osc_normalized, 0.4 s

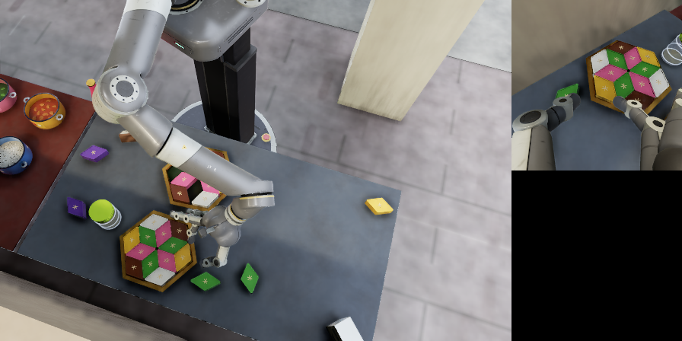R 524 419 908, 63 -26 -73, -36 -93 1, 55, tips 0 -40 176, 30 124 157, 0 38 178, -30 123 159. Camera 628 681 2034, -33 -23 -92, -60 80 2

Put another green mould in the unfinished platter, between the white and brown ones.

[0.252, 0.332, -0.145, 0.003, 0.024, -0.113, 0.28, 0.000, 0.000, 0.000, 0.000, 0.000, 0.000, 0.000, 0.000, 0.000, 0.000, 0.000, 0.000]
